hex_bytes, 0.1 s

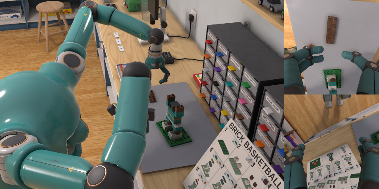R -16 678 730, 0 100 1, 18 -1 98, 126, tips 0 -75 146, 12 74 147, -12 74 147. L 50 850 1322, -1 100 1, 97 1 23, 39, tips 0 31 133, 12 -25 130, -12 -25 130. Base. Camera 955, 0 57 82, 100 1 0

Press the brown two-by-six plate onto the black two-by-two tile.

8008008008008008000008008008008008008008008008008817ED8B37EE7F483EB07800800800800800800800800800800800800
